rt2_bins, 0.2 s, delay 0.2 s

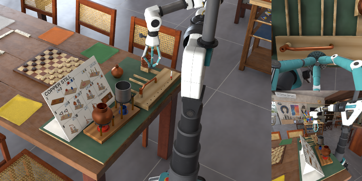R 299 -399 214, 0 0 -100, -74 -68 0, 7, tips 0 -9 199, 9 5 200, -9 5 200. Base. Camera -121 1396 1496, 22 -75 -63, -96 -28 0

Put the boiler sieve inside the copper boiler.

0 141 162 137 128 128 128 255 128 128 128 128 128 128 128 128 128 128 128 128
